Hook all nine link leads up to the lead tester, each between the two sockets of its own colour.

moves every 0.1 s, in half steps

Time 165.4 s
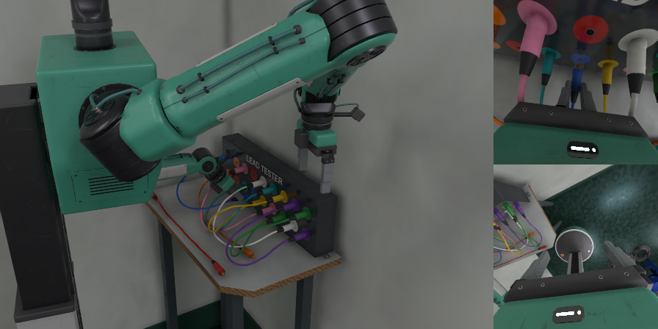C525 R536630513499600500530501405110e534529432 L495716653553579531550500413018e381668597

L506496502503498499500
L509496505
L513496506
L516496509
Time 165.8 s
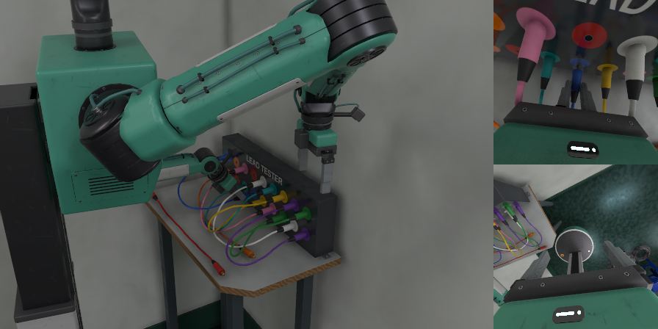C525 R536630513499600500530501405110e534529432 L497716654554578532551500414018e383669597

L518496510
L518496510
L521496513
L521498513
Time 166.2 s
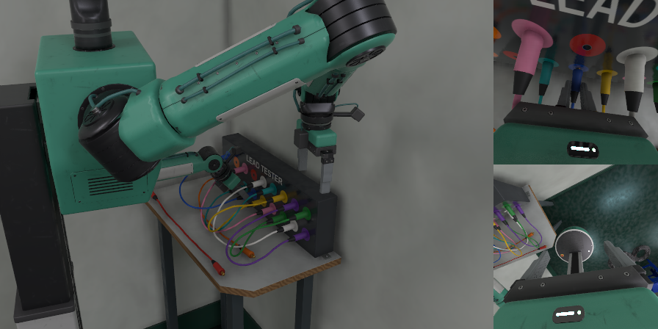C525 R536630512499600500530501405110e534529432 L500716656553579531551500414018e386669599

L525498514503498497500
L519498512
L517498512
hold
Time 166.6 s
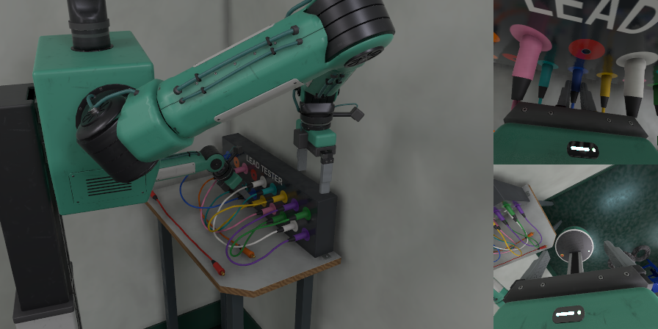C525 R535630512499600500530501405110e534529432 L501716656552580531551501414018e388670599

hold
L512498508
L507498504
L502498501
L498498499
